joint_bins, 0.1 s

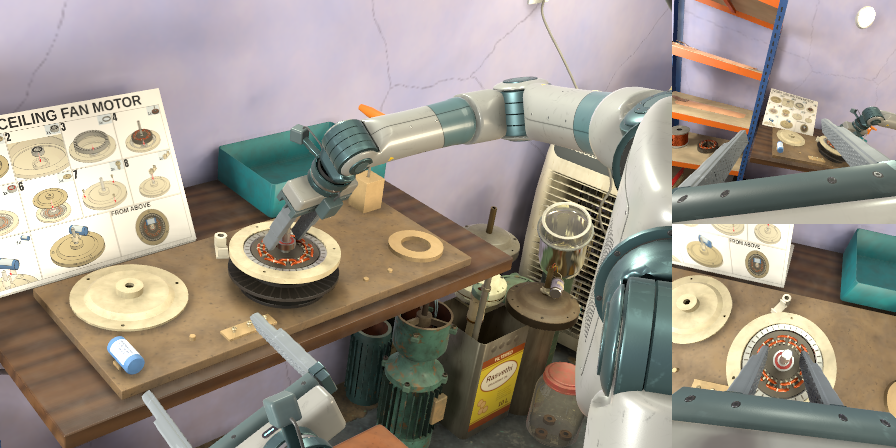R joints 57 59 -72 113 -139 82 83, 635 -405 116, 45 -24 -86, -48 -88 0, 55. L joints -6 20 16 144 -114 58 4, 502 202 307, 77 -63 -8, -55 -72 43, 128. Torso joints 760. Base. Camera 190 914 920, 23 -85 -48, -95 -31 10

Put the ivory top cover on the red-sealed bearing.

131 129 128 133 130 132 130 109 128 128 128 128 128 128 128 255 128 128 128 128
